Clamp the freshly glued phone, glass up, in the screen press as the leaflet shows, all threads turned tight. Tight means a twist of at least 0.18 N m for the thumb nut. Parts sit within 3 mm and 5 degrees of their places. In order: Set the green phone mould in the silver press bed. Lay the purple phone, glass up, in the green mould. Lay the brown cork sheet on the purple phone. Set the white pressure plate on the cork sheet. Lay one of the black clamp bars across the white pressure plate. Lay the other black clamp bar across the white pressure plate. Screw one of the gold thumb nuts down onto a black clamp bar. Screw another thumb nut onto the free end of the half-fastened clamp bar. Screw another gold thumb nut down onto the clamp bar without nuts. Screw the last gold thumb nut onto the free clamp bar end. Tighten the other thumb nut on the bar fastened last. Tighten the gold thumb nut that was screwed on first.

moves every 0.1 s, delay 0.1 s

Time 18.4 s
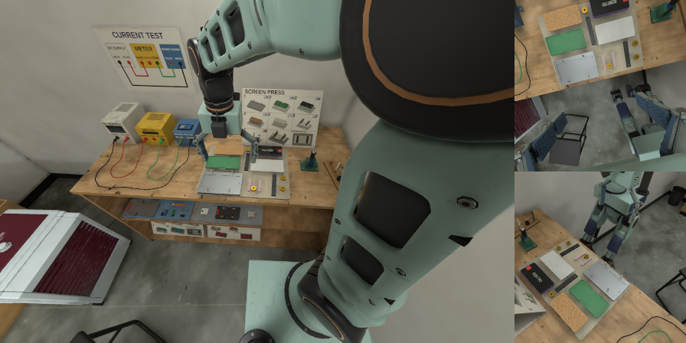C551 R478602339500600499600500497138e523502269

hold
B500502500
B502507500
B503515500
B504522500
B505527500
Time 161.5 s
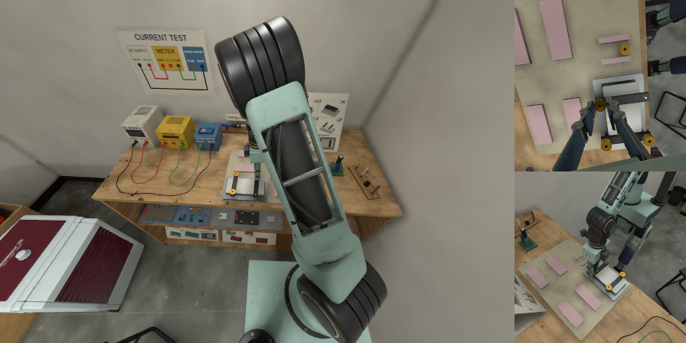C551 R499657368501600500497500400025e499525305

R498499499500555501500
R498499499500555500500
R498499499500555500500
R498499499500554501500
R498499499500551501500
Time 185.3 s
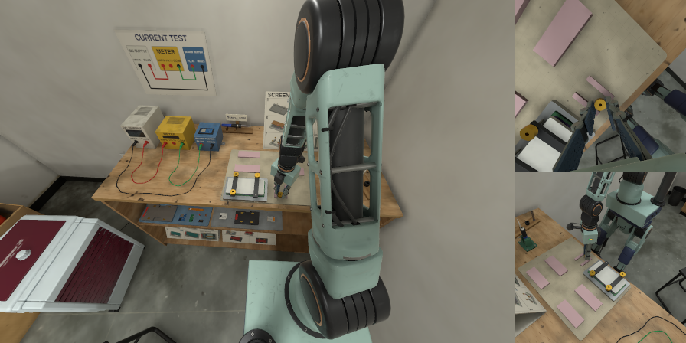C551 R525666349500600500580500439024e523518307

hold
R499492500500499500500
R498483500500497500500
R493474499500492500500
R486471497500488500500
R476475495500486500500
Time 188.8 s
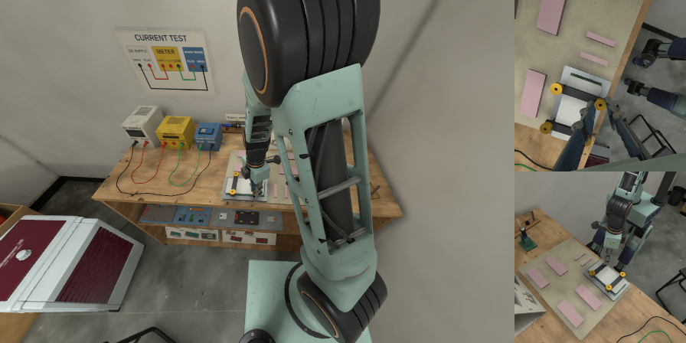C551 R498655344500600500544500410024e507514293

R499502500500554500500
R498502500500555500500
R498502500500554500500
R498502500500555501500
R498502500500554501500
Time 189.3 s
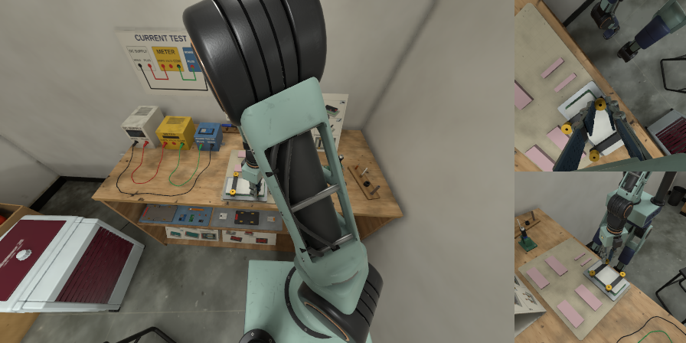C551 R498655344501600500456500410024e498516290

R498502500500554500500
R498502500500551500500
R498502500500532501500
R498502500500513501500
hold
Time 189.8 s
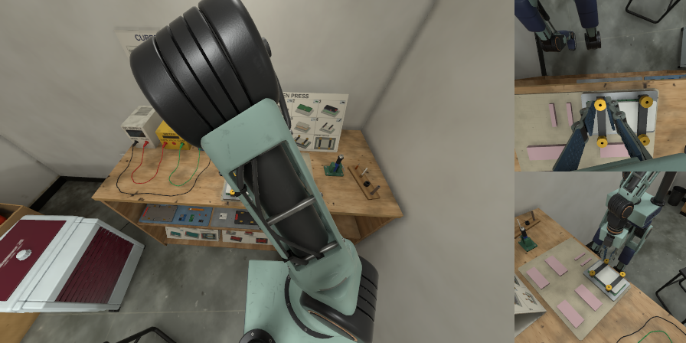C551 R498655344501600500401501486024e490519286

hold
R500500500500500500500
hold
hold
hold
R499501500500477500510
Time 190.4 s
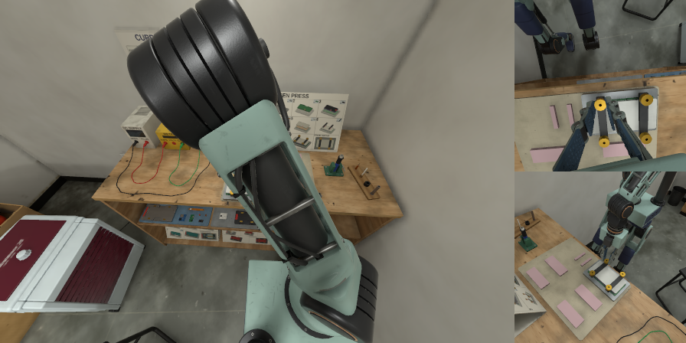C551 R498655344501600500401501488024e490519286

R499502500499453500509
R499503500499444500500
R499501501500444500500
R500500500501444500500
R500499500500445500500
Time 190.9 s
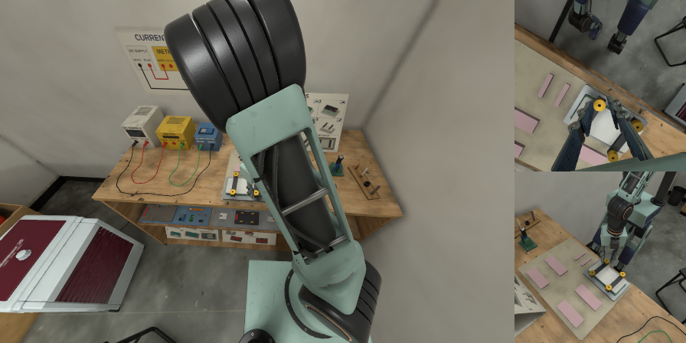C551 R498656344501600500436500423033e497517290

R501500500500445500500
R500500501500444500500
R501500500500444500500
R500500500500444500500
R500501500500445500500
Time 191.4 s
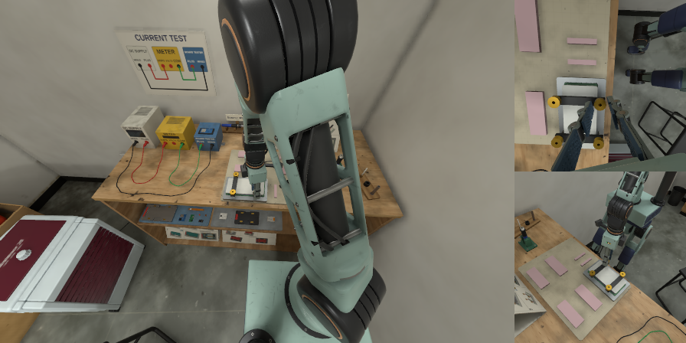C551 R498656344501600500535500406033e506514293

R500501500500445500500
R501500500500445500500
R501500500500445499500
R500500500500444499500
R500501500500444500500
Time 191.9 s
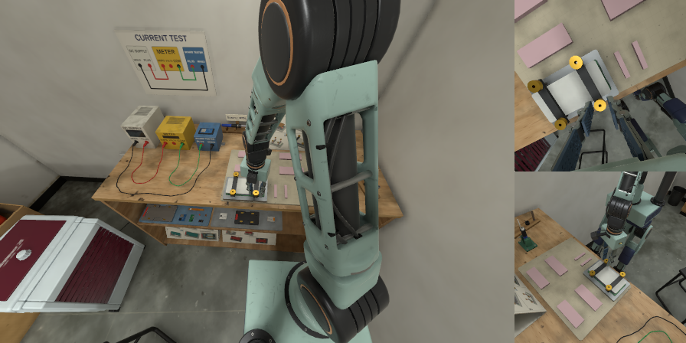C551 R498656344500600500598500483033e514513297

R501500500499445500500
R501500500499445499500
R500501501500445500500
R500501500500444500500
R500501500500445500500
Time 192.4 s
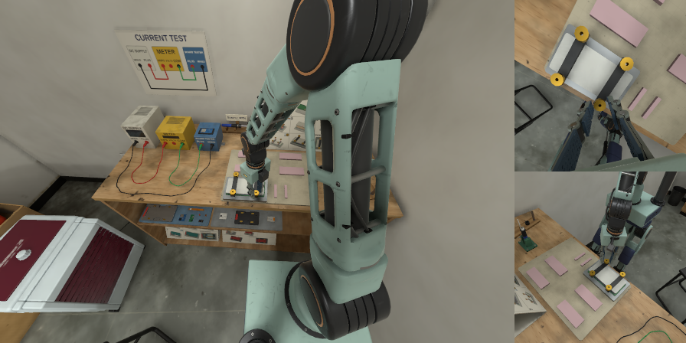C551 R498656344500600500564500577033e522514300

R500501500500446499500
R501500500500445499500
R500500500499445500500
R500501500499445500500
R500501500500452500486
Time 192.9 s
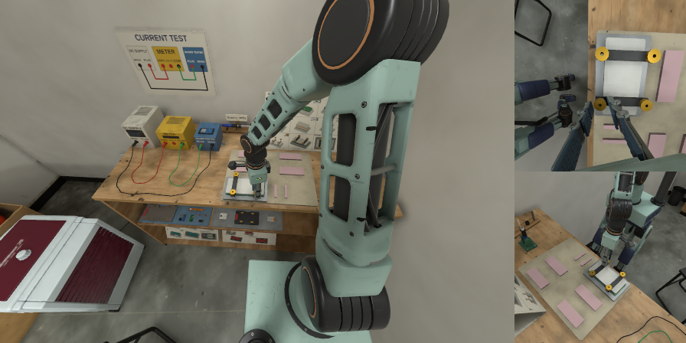C551 R498656344500600500465500594033e530515304

R500500499500491500500
R500500500500533500500
R500500500500552500500
R500500500501556500500
R500500500500556500500
